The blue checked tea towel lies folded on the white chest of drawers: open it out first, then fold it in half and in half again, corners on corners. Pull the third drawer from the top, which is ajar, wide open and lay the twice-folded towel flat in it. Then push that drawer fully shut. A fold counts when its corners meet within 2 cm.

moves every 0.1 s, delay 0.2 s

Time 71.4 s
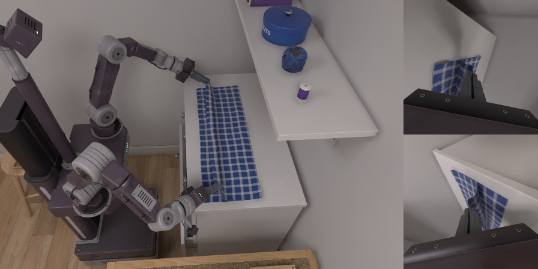C550 R509733377564542564447585497002e421665358 L503734527585552498552415503002e407663491

R480519498500500496500 L480519498500500496500
R483518499500500496500 L484517499500500496500
R488514499500499496500 L488514499500500496500
R492509499500499496500 L492509499500500496500
R496504499500500498500 L496504500
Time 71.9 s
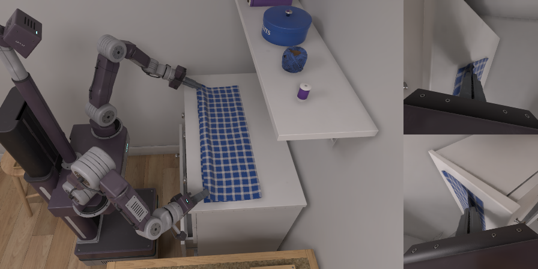C550 R500742376567537564453588497002e421666355 L494743527588547498547412503002e406664495

hold
hold
hold
R499499500501500499514 L499498499500500499514
hold
R498498500500500500500 L499497500
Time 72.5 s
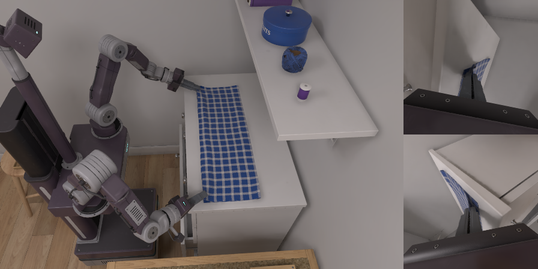C550 R499744376568536564456590497002e422667353 L493745527590544498544410503002e406665497

R496498500 L497496500
R491496500500500501500 L491496500500500502500
R484493499500500502500 L484494499
R479490499499501504500 L479490498500500503500
R478485500498502505500 L478485496500500505500
